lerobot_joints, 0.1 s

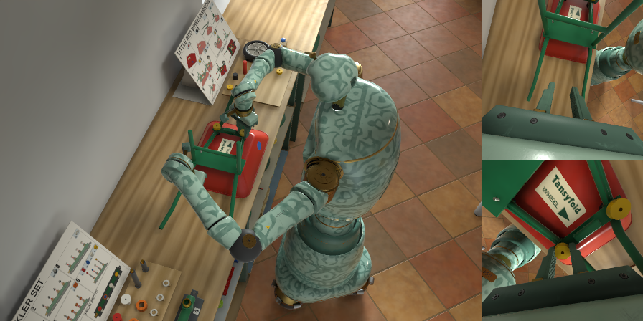R joints 88 24 -79 112 -141 125 -20, 415 -58 956, 0 0 -100, 89 -45 0, 26. L joints 104 66 -77 99 -102 112 -89, 474 297 1085, 0 -42 -91, -100 0 0, 30. Torso joints 292. Base. Camera 63 1087 2391, 18 -57 -80, -95 -30 0
{"right_j1.pos": 87.8, "right_j2.pos": 23.6, "right_j3.pos": -78.6, "right_j4.pos": 112.0, "right_j5.pos": -140.9, "right_j6.pos": 124.6, "right_j7.pos": -20.3, "right_grip.pos": 24, "left_j1.pos": 103.8, "left_j2.pos": 65.8, "left_j3.pos": -77.0, "left_j4.pos": 99.1, "left_j5.pos": -101.5, "left_j6.pos": 112.4, "left_j7.pos": -89.4, "left_grip.pos": 28, "t1.pos": 292.1, "forward.pos": 0.0, "left.pos": 0.0, "turn_left.pos": 0.0}

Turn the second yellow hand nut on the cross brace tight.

{"right_j1.pos": 87.4, "right_j2.pos": 23.5, "right_j3.pos": -78.4, "right_j4.pos": 112.0, "right_j5.pos": -141.3, "right_j6.pos": 125.1, "right_j7.pos": -18.1, "right_grip.pos": 0, "left_j1.pos": 103.8, "left_j2.pos": 65.8, "left_j3.pos": -77.0, "left_j4.pos": 99.1, "left_j5.pos": -101.5, "left_j6.pos": 112.4, "left_j7.pos": -89.4, "left_grip.pos": 28, "t1.pos": 292.2, "forward.pos": 0.0, "left.pos": -0.2, "turn_left.pos": 0.0}
